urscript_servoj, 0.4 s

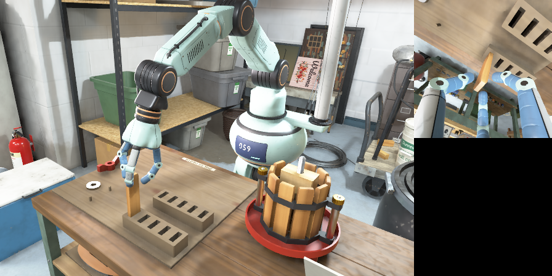R joints -1 47 67 -6 46 -87, 699 -2 153, 27 -7 -96, -2 100 -8, 38, tips 0 -27 146, 23 14 146, -23 13 146. Torso joints 320. Base. Camera 1121 528 549, -74 -54 -39, -60 80 4
servoj([-0.0259, 0.8198, 1.1719, -0.1117, 0.8074, -1.5103])
rq_move(187)
set_thumb([0.000, -0.027, 0.146])
set_index([0.023, 0.014, 0.146])
set_middle([-0.023, 0.013, 0.146])
set_torso([0.320])
set_base([0.000, 0.000, 0.0000])

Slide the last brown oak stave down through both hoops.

rq_move(207)
set_thumb([0.000, -0.021, 0.146])
set_index([0.018, 0.011, 0.146])
set_middle([-0.018, 0.010, 0.147])
set_base([0.000, 0.000, -0.0003])
